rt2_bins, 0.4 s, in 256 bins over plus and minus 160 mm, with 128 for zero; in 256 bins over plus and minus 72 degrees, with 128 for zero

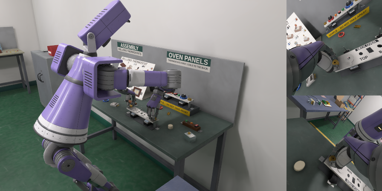R 404 -133 874, 0 0 -100, -97 -23 0, 19, tips 15 29 124, 24 63 125, 6 63 125, -10 40 66. L 403 110 871, 0 0 -100, -99 -16 0, 18, tips 16 -30 124, 23 -63 125, 6 -63 124, -10 -40 63. Base. Camera -408 -996 1493, 60 71 -37, 77 -64 0

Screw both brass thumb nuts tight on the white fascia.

0 128 128 128 128 128 52 252 129 137 125 127 122 126 127 123 126 128 128 125 127 127 127 128 128 51 251 128 123 126 128 131 127 128 131 127 128 128 124 128 128 128
